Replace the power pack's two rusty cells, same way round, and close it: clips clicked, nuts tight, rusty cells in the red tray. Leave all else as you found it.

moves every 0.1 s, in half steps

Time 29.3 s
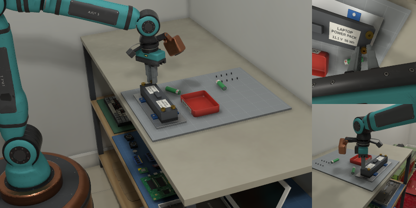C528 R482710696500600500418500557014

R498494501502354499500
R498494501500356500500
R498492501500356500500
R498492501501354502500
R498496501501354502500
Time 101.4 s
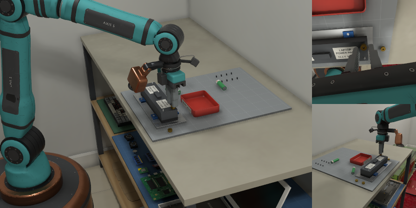C528 R500707644500600500538500407023

R500520503500596500500
R498514501502560499500
hold
hold
R498498501500502500500
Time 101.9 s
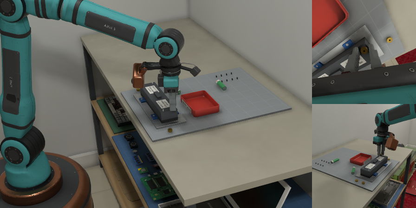C528 R500710644500600501494501400023

hold
hold
R498496501500500500477
R498496501500492500500
R497496502500454500500
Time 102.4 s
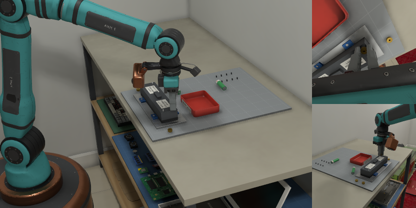C528 R500710644500600500494500400014

R497496502500410500500
R497496502500376500500
R497496502500360500500
R497496502500356500500
R497496502500354500500
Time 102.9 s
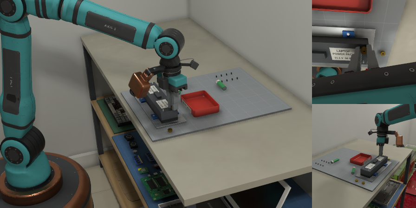C528 R500710644500600500557500418014

R498496501500354500500
R498496501502354499500
R498496501502354499500
R498496501502356499500
R498496501500356497500
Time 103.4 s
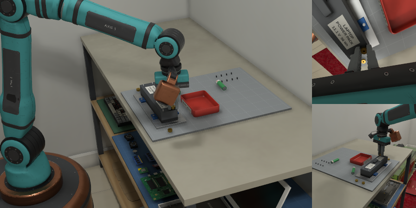C528 R500710644499600500599501516014

R498496501500354497500
R498496501502354499500
R498496501502354499500
R498496501502356499500
R498496501502356499500
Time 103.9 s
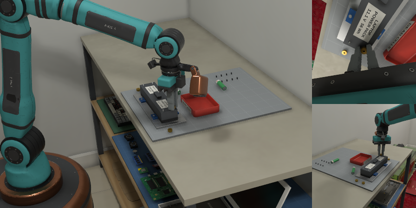C528 R500710644500600500548500588014

R498496501502354499500
R498496501502354499500
R500496503502354499500
R500496503502354499500
R500496503502354499500
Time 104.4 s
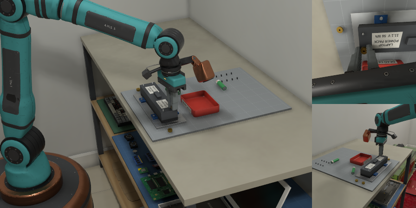C528 R500710643500600499443500582014

R500496503502354499500
R498496501501356502500
R498496501501356502500
R497496502501356502500
R497496502501354502500
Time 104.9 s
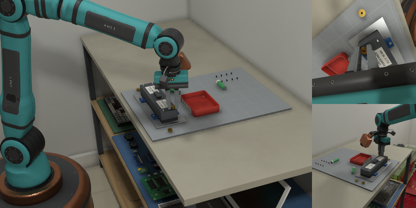C528 R500710643500600500400500505014

R498496504501354502500
R498496504501354502500
R497496502500376500500
R497496502500418500500
hold
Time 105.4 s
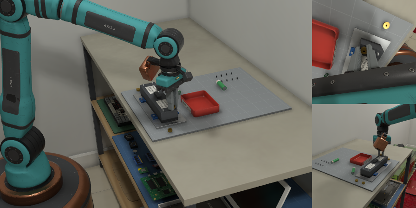C528 R500710643500600500443500418014

hold
hold
hold
R497496502500544500510
R497496502500590500508
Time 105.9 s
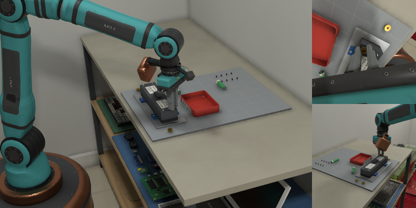C528 R500710643500600500448500415014

R497496502500628500500
R498498501500640500500
R498498501500642500500
R498498501500644500500
R498498501500644500500
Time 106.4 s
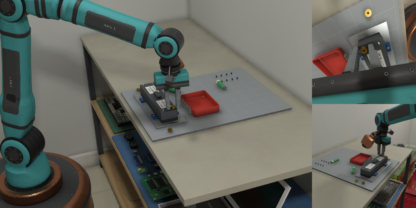C528 R500710644500600500401500484022

R498498501500644500500
R498498501500644500500
R498496501499644498500
R498496501499644498500
R498496501499644498500
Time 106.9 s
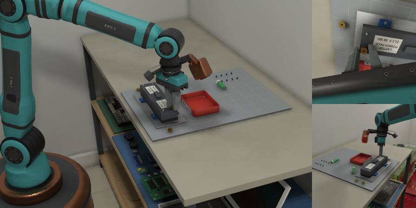C528 R500710644500600500441500581022

R497498502500644500500
R498498501500644500500
R498498501500644500500
R498498501497644500500
R498496501497644500500
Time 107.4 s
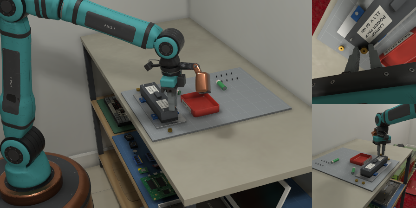C528 R500710644500600501537499593022

R497496502498644501500
R498496501500644500500
R498498501500644500500
R498498501500644500500
R498498501498644501500
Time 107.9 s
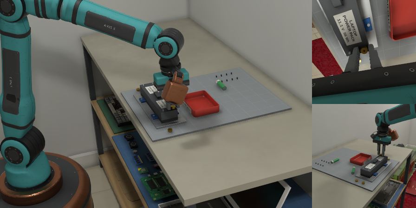C528 R500710644500600500598500519022

R498498501498644501500
R498498501498644501500
R498498501500644500500
R498496501500644500500
R498496501500644500500
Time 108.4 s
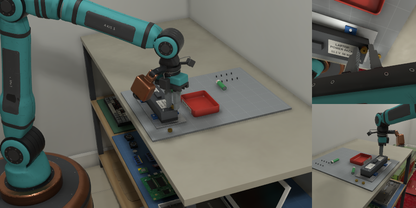C528 R500710643500600500568500427022

R498498501500644500500
R498498501500602500478
R498498501500518500500
R498496501500434500500
R498496501500382500500
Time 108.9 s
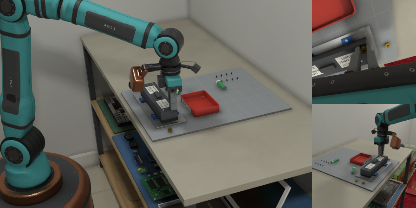C528 R500710644500600500519500402014

R498496501500360500500
R498496501500356500500
R497496502500354500500
R497496502500356500500
R497496502500354500500
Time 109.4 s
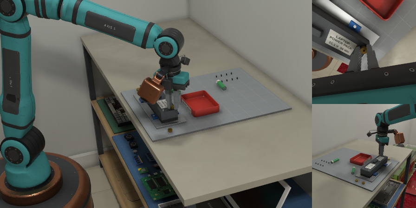C528 R500710643500600500595500469014

R497496502500354500500
R497496502500354500500
R497496502500356500500
R497496502500356500500
R497496502500354500500
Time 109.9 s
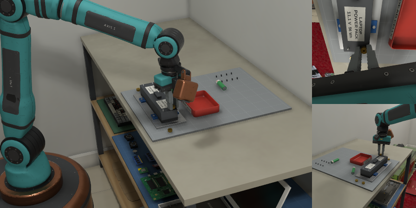C528 R500710643500600500583500556014

R497496502500354500500
R497496502500354500500
R497496502501356502500
R497496502500356500500
R497496502500354500500
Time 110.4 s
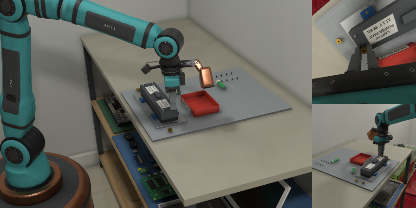C528 R500710644500600500496500600014

R497496502500354500500
R497496502500354500500
R497496502500354500500
R497496502500354500500
R497496502500354500500
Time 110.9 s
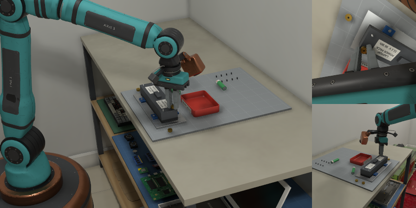C528 R500710644501600500408501540014

R497496502500356500500
R498496501500356500500
R498496501500356500500
R498496501498354501500
R498496501498358501500
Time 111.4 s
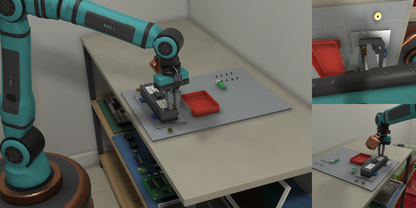C528 R500710644500600500417501444014

R498496501498390501500
hold
R498498501500474500500
R498498501500492500500
hold
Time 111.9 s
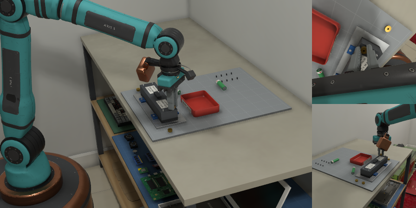C528 R500710644500600500453500412014

hold
hold
R498498501500546500510
R497498502500590500508
R497496502500628500500
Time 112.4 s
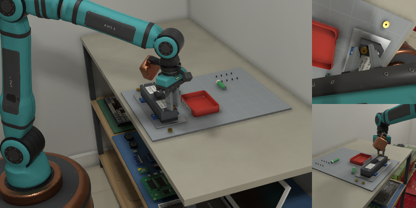C528 R500710644500600500431500428022

R497496502500640500500
R498496501500644500500
R498498501500646500500
R498498501500646500500
R498498501500646500500
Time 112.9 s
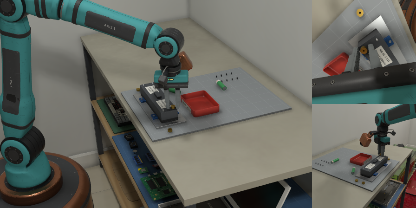C528 R500710644500600500402500520022

R498498501500646500500
R498496501500646500500
R498496501499646498500
R498496501497644500500
R497498502497644500500
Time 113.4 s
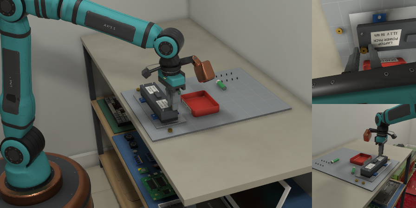C528 R500710644500600500465500594022

R497498502500644500500
R498498501500646500500
R498496501500646500500
R498498501498646501500
R498498501498646501500
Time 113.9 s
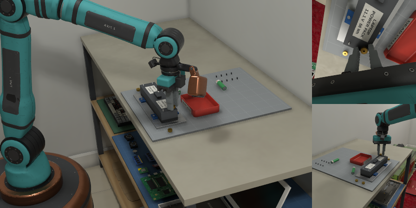C528 R500710644500600501553500585022

R498498501498646501500
R498498501500646500500
R498496501500644500500
R498496501500644500500
R498496501498644501500
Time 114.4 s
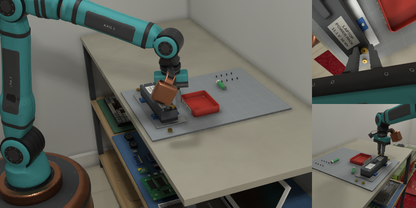C528 R500710644500600501600500500022

R498498501498646501500
R498498501498646501500
R498498501500646500500
R498498501500646500500
R498498501500646500500
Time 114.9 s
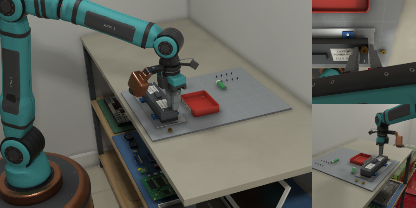C528 R500710644500600500553500415022

R498498501500604500478
R498498501500520500500
R497496502500436500500
R497496502500382500500
R498496504500360500500
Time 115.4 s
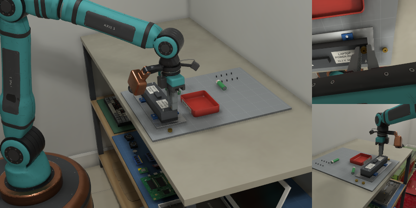C528 R500710643500600500551500414014

R498496504500354500500
R498496504500354500500
R498496504500354500500
R498496504500354500500
R497496502500354500500
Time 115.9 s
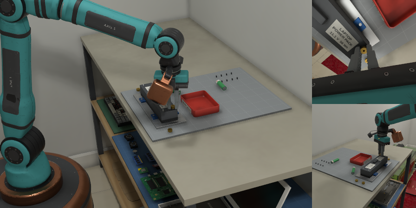C528 R500710643500600500600500497014

R497496502500354500500
R497496502500354500500
R497496502500354500500
R498496504500354500500
R497496502500352500500
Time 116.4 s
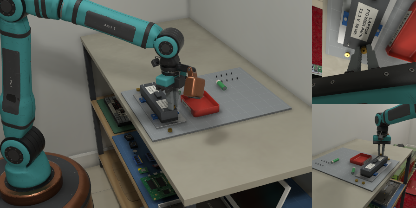C528 R500710643500600499555500583014

R497496502501352502500
R497496502501354502500
R497496502501354502500
R497496502502354499500
R497496502502354499500
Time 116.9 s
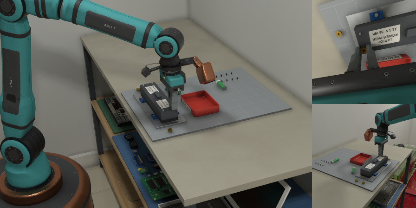C528 R500710644500600500458500591014

R497496502501354502500
R497496502501354502500
R497496502501354502500
R497496502501356502500
R497496502500356500500
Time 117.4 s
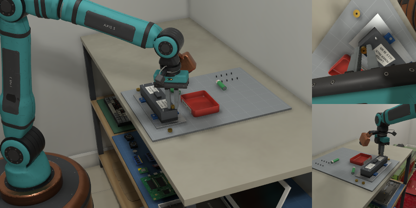C528 R500710644500600500401500512014

R497496502500356500500
R497496502500354500500
R497496502500354500500
R497496502500356500500
R498496501500390500500
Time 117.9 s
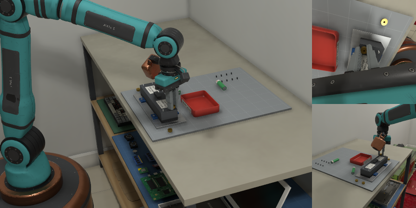C528 R500710644501600500437501422014

hold
R498496501498474501500
hold
hold
R497496502500500500500
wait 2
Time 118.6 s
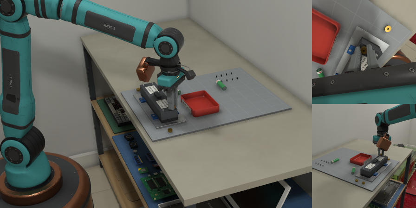C528 R500710644500600500453500412014

R498496501500546500510
R498496501500590500508
R498498501500628500500
R500498503500640500500
R498498501500644500500
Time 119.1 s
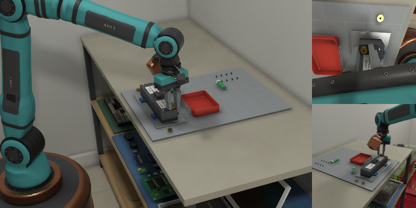C528 R500710644500600500413500451022

R498498501500646500500
R498498501500646500500
R498498501500646500500
R498496501499644498500
R497496502499644498500
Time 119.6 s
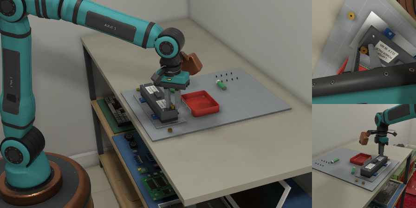C528 R500710644499600500413499549022

R497496502499644498500
R497498502499646498500
R498498501500646500500
R498498501500646500500
R498498501500646500500
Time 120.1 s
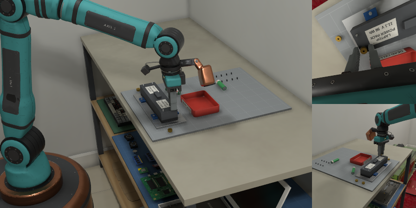C528 R500710644500600501495499600022

R498498501500644500500
R498496501498644501500
R498496501498644501500
R498496501498646501500
R498498501497646500500
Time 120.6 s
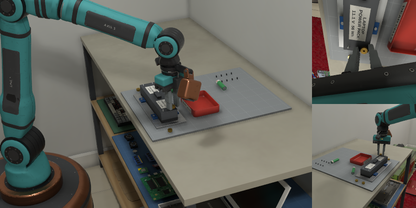C528 R500710644500600501582500557022

R498498501498646501500
R498498501500644500500
R498498501500644500500
R498498501500646500500
R498498501498646501500
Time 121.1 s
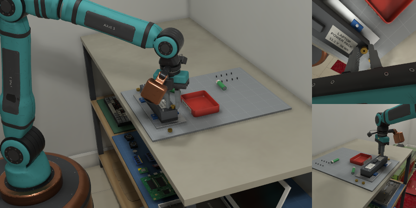C528 R500710644500600500592500461022

R500498503500646500500
R498496501500644500500
R498496501500644500500
R498496501500604500478
R498498501501520502500
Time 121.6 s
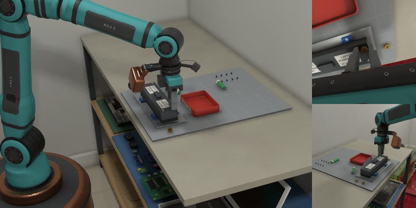C528 R500710644500600500519500402016

R498498501500436500500
R497498502500382500500
R497498502500362500500
R497498502500356500500
R497498502500354500500
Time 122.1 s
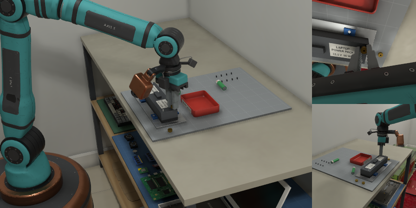C528 R500710644500600500567500426014

R497498502500354500500
R497498502500354500500
R497498502500354500500
R497498502500354500500
R497498502500354500500
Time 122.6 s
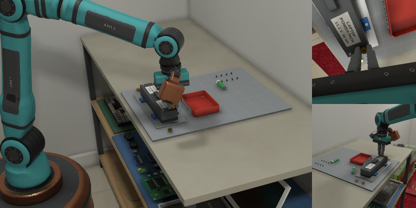C528 R500710644500600500598500518014

R497498502500354500500
R497498502500354500500
R497498502502354499500
R497498502502354499500
R497498502500354500500
